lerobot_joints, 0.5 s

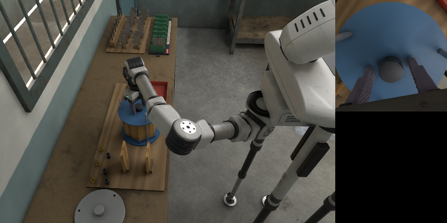R joints -35 108 84 99 71 93 -28, 718 -148 1001, 0 0 -100, -62 -79 0, 58. Torso joints 599. Camera 585 653 1829, 0 -68 -73, -100 -2 1
{"j1.pos": -34.8, "j2.pos": 108.2, "j3.pos": 84.1, "j4.pos": 99.2, "j5.pos": 71.1, "j6.pos": 92.7, "j7.pos": -27.7, "grip.pos": 53, "t1.pos": 599.4}

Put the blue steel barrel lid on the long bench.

{"j1.pos": -34.8, "j2.pos": 108.6, "j3.pos": 83.7, "j4.pos": 98.9, "j5.pos": 70.7, "j6.pos": 93.1, "j7.pos": -27.6, "grip.pos": 25, "t1.pos": 599.5}
